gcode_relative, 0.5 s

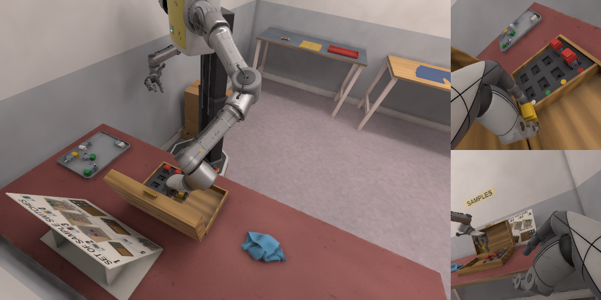R 245 -55 163, -13 92 -37, 87 28 41, 21, tips 14 25 134, 16 76 136, 7 47 80, -11 44 71. L 417 671 115, 4 3 -100, -55 83 0, 14, tips 15 -28 134, 16 -71 136, 7 -47 78, -11 -44 70. Base. Camera 552 1110 847, -43 -56 -71, -85 52 10

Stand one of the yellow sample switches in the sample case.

T1 G91 G1 X0.4 Y-0.1 Z-0.1
T2 G91 G1 X11.4 Y-100.5 Z4.0 A-3.3 B5.0 C-0.1 S0.0
